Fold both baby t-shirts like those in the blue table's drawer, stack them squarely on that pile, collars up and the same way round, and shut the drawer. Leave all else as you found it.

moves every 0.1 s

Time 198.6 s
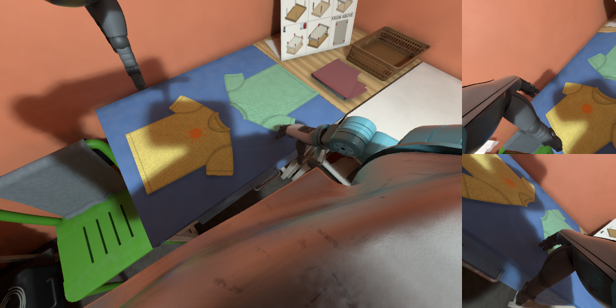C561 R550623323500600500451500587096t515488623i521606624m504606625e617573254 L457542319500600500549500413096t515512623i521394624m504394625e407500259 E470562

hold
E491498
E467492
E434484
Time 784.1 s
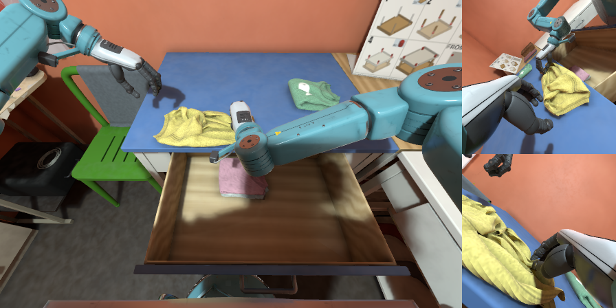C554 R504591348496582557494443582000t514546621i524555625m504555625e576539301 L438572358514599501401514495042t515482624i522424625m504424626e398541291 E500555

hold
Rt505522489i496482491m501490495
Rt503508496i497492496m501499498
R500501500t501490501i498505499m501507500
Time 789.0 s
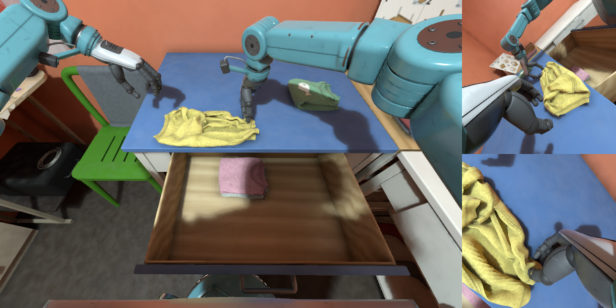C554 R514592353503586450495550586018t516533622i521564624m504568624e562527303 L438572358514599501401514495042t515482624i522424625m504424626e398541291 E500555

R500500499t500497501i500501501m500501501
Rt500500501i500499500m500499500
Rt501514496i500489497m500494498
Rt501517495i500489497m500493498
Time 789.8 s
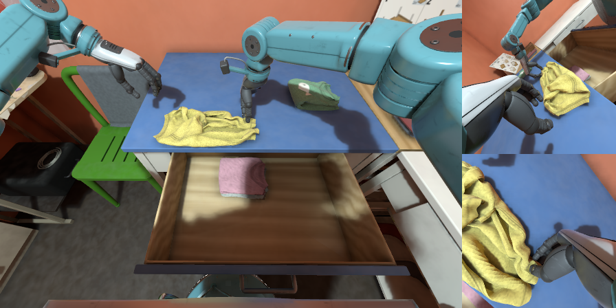C554 R514592352503586450495550586008t516539622i521559624m504564624e563526303 L438572358514599501401514495042t515482624i522424625m504424626e398541291 E500555

Rt501510496m500496499
Rt500504499i500497500
Rt501505498i499496499
Rt502515494i499489496m500495499
Rt504523489i499483493m500492498
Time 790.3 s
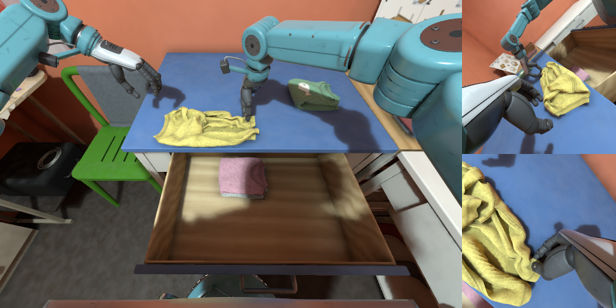C554 R514592353503586450495550586000t515543621i521557624m504560623e563526303 L438572358514599501401514495042t515482624i522424625m504424626e398541291 E500555

Rt504523488m501493497
Rt504523488i499481492m501494498
Rt504523488m501494498
R500499501
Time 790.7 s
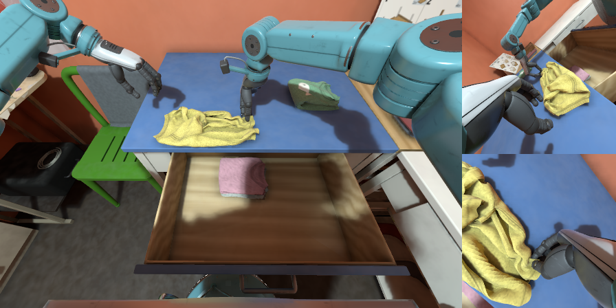C554 R514592353503586450495550586000t516546621i524557624m505557623e563526303 L438572358514599501401514495042t515482624i522424625m504424626e398541291 E500555

R500497508t503523487i496481491m500493497
R500495516t503523488
R501494520
R501494519i494482492m500493497
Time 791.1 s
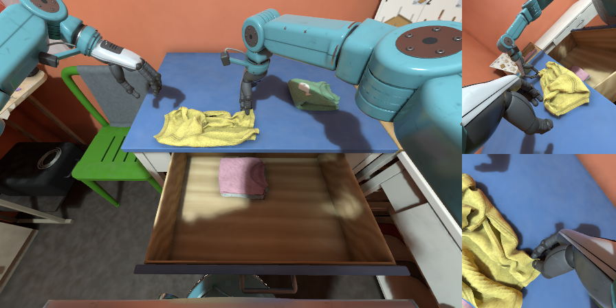C554 R514590359503586449495551586000t516547621i526555624m504556623e557528303 L438572358514599501401514494042t515482624i522424625m504424626e398541291 E500555

R501496512t503523488
Rm500492497
Ri494481491
Rt504524487m501491496
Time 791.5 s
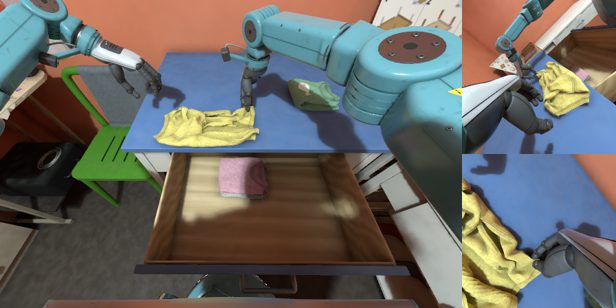C554 R514589361503586450495551586000t515548621i525555625m504556624e552529303 L438572358514599501401514495042t515482624i522424625m504424626e398541291 E500555

R500500500i495480491
Ri497479490
hold
hold
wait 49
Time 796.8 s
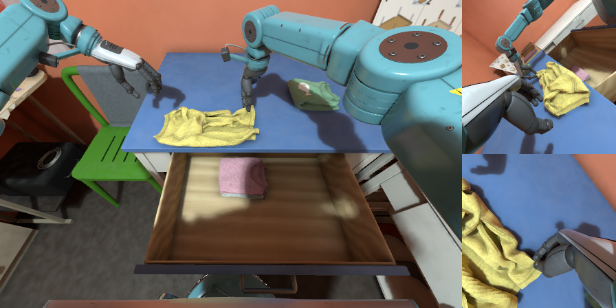C554 R514589361503586450495550586000t513548621i521554624m504558625e553529303 L438572358514599501401514495042t515482624i522424625m504424626e398541291 E500555

hold
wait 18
R500501506507499500500
R500502513514498501500
R501502516517498502500
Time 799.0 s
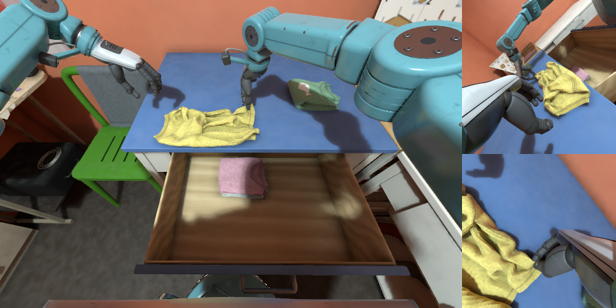C554 R514590365503592461493539592000t512548621i521554624m504558625e556528303 L438572358514599501401514495042t515482624i522424625m504424626e398541291 E500555

R500502515516498502500
R499504514513497502500
R499506513510497501500e504499500
R500507513508498501500
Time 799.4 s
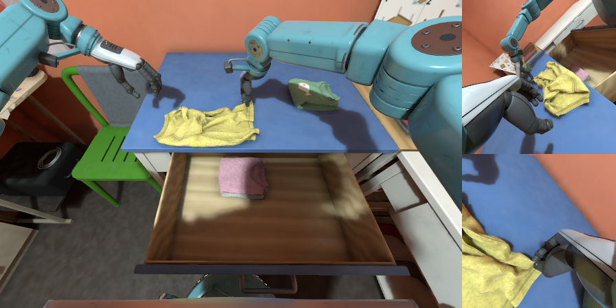C554 R514592371503597477489523597000t512548621i521554624m504558625e562527303 L438572358514599501401514494042t515482624i522424625m504424626e398541291 E500555

R500506512507498501500
R500504508
R500502503
hold
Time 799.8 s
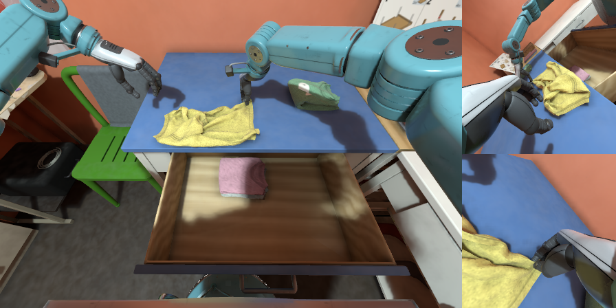C554 R514593374503598482488518598000t512548621i521554624m504558625e561528303 L438572358514599501401514495042t515482624i522424625m504424626e398541291 E500555

hold
hold
R502496498501501500500
R503491496501502500500
R504488495500502500500
